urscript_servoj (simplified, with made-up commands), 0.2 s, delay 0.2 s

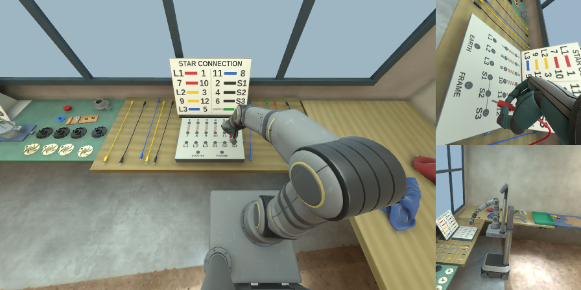R joints 4 -4 18 131 13 24 -49, 410 95 127, 6 -31 -95, 68 71 -19, 2, tips 15 26 90, 16 45 92, 6 38 53. Torso joints 525. Base. Head 0 57. Camera 9 159 663, 54 0 -84, 0 -100 0
servoj([0.0739, -0.0681, 0.3096, 2.2832, 0.2250, 0.4242, -0.8603])
rq_move(247)
set_thumb([0.015, 0.026, 0.090])
set_index([0.016, 0.045, 0.092])
set_middle([0.006, 0.038, 0.053])
set_torso([0.525])
set_base([0.000, 0.000, 0.0000])
set_head([-0.0017, 0.9995])

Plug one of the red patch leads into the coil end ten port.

servoj([-0.1190, 0.1852, 0.2428, 2.2870, -0.1769, -0.1303, -0.8338])
rq_move(255)
set_thumb([0.016, 0.037, 0.084])
set_index([0.018, 0.032, 0.083])
set_middle([0.006, 0.038, 0.052])
set_base([0.000, 0.000, 0.0001])
set_head([-0.0035, 0.9992])
